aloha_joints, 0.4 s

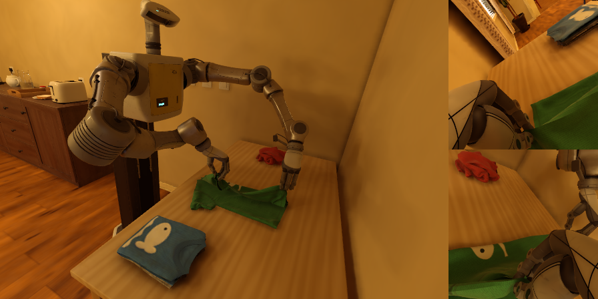R joints 59 56 -97 139 12 -63 79, 447 -84 871, 0 0 -100, 80 61 0, 0, tips 19 50 131, 25 64 135, 6 61 134, -11 58 132. L joints 91 27 -129 62 8 31 85, 717 -3 869, 0 -2 -100, -17 99 -2, 0, tips 19 -50 131, 25 -64 136, 7 -59 134, -11 -56 131. Torso joints 743. Base. Camera 777 -768 1313, -37 84 -39, 90 43 8
[1.582, 0.479, -2.254, 1.076, 0.146, 0.547, 1.477, 0.00, 0.019, -0.050, 0.131, 0.025, -0.064, 0.136, 0.007, -0.059, 0.134, -0.011, -0.056, 0.131, 1.025, 0.983, -1.693, 2.433, 0.218, -1.095, 1.374, 0.00, 0.019, 0.050, 0.131, 0.025, 0.064, 0.135, 0.006, 0.061, 0.134, -0.011, 0.058, 0.132, 0.743, 0.000, 0.000, 0.000]

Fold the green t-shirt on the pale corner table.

[1.583, 0.480, -2.254, 1.077, 0.146, 0.546, 1.477, 0.00, 0.021, -0.070, 0.121, 0.022, -0.045, 0.129, 0.006, -0.053, 0.131, -0.011, -0.056, 0.131, 1.166, 0.915, -1.684, 2.450, 0.367, -1.052, 1.279, 0.00, 0.021, 0.070, 0.121, 0.022, 0.046, 0.128, 0.006, 0.055, 0.131, -0.011, 0.059, 0.132, 0.743, 0.000, 0.000, 0.000]
